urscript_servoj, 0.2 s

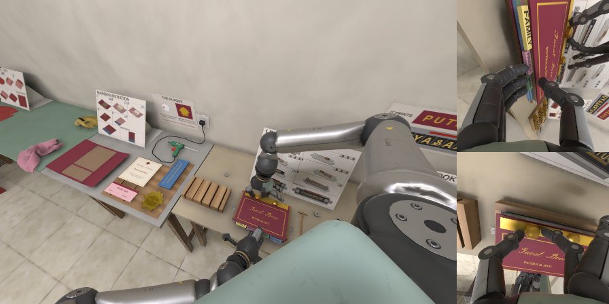R joints 74 64 -100 117 -71 -17 -101, 395 -321 83, 0 0 -100, -49 -87 0, 28, tips 0 -24 145, 23 102 129, 0 22 146, -23 102 129. L joints 34 12 -112 108 28 -48 -147, 258 -231 67, 37 -72 -58, 26 -52 81, 16, tips 0 18 144, 23 -16 147, 0 -16 147, -23 -16 146. Torso joints 828. Base. Head -26 46. Camera 125 -37 756, 62 -30 -72, -44 -90 0
servoj([1.2877, 1.1254, -1.7431, 2.0428, -1.2381, -0.3032, -1.7560]) # right
rq_move(199) # right
set_thumb([0.000, -0.024, 0.145]) # right
set_index([0.023, 0.102, 0.129]) # right
set_middle([0.000, 0.022, 0.146]) # right
set_ring([-0.023, 0.102, 0.129]) # right
servoj([0.5968, 0.2042, -1.9630, 1.8828, 0.4803, -0.8444, -2.5648]) # left
rq_move(222) # left
set_thumb([0.000, 0.018, 0.144]) # left
set_index([0.023, -0.016, 0.147]) # left
set_middle([0.000, -0.016, 0.147]) # left
set_ring([-0.023, -0.016, 0.146]) # left
set_torso([0.828])
set_base([0.000, 0.000, 0.0000])
set_head([-0.4533, 0.8069])

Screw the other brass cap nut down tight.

servoj([1.3103, 1.1261, -1.7727, 2.0434, -1.2243, -0.2977, -2.2191]) # right
rq_move(198) # right
set_thumb([0.000, -0.023, 0.145]) # right
set_index([0.023, 0.103, 0.129]) # right
set_middle([0.000, 0.022, 0.147]) # right
servoj([0.5981, 0.2027, -1.9619, 1.8791, 0.4771, -0.8396, -2.5643]) # left
set_thumb([0.000, 0.019, 0.144]) # left
set_index([0.023, -0.010, 0.145]) # left
set_middle([0.000, -0.017, 0.146]) # left
set_base([0.000, 0.000, 0.0001])
set_head([-0.4516, 0.8077])
